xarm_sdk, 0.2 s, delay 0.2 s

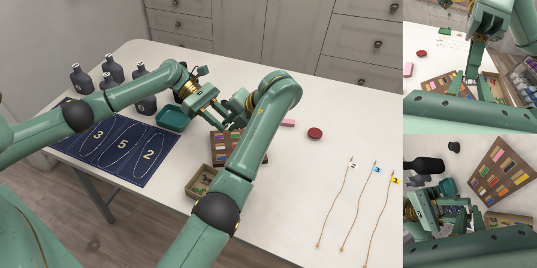R 649 -41 150, -1 60 -80, 8 -80 -60, 14. L 650 -25 145, -4 -92 -40, -100 4 2, 32. Camera 199 -340 705, 50 45 -74, 62 -79 -6
right.set_servo_cartesian([649.4, -40.7, 149.7, -143.4, -2.4, 3.9])
right.set_gripper_position(110)
left.set_servo_cartesian([649.7, -25.3, 144.5, 176.9, -66.6, -89.2])
left.set_gripper_position(245)

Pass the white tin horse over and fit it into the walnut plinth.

right.set_servo_cartesian([649.4, -40.8, 149.7, -143.4, -2.4, 3.9])
right.set_gripper_position(1)
left.set_gripper_position(216)
